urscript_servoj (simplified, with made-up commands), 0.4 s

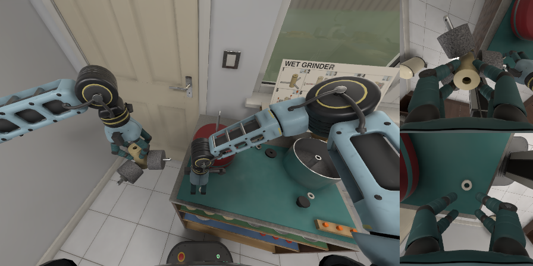R joints 105 11 -124 110 -85 52 93, 356 8 901, -1 7 -100, -100 1 1, 31, tips 19 -23 131, 19 23 131, -19 24 131, -19 -23 131. L joints 100 60 -85 124 -79 98 -19, 387 202 1091, 0 0 -100, 11 -99 0, 18, tips 19 18 130, 19 -17 130, -19 -16 130, -19 16 130. Torso joints 745. Base. Camera 136 3 1444, 68 -1 -73, -1 -100 0
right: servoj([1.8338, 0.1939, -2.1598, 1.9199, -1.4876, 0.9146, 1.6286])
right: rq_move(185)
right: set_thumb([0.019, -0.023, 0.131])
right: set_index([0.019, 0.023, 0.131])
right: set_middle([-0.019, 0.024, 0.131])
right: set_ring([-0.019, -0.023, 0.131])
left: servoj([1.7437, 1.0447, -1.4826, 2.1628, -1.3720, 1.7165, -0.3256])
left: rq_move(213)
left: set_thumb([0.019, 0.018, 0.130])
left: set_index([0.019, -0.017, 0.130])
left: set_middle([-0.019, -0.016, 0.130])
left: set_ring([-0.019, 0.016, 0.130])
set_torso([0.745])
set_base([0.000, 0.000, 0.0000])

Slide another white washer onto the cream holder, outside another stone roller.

right: servoj([1.8295, 0.1699, -2.1635, 1.9102, -1.4942, 0.9231, 1.6408])
left: servoj([1.7511, 1.0438, -1.4758, 2.1616, -1.3622, 1.7238, -0.3237])
left: rq_move(248)
left: set_thumb([0.017, -0.008, 0.116])
left: set_index([0.027, 0.022, 0.103])
left: set_middle([-0.011, 0.021, 0.105])
left: set_ring([-0.011, -0.021, 0.105])
set_base([0.000, 0.000, 0.0002])
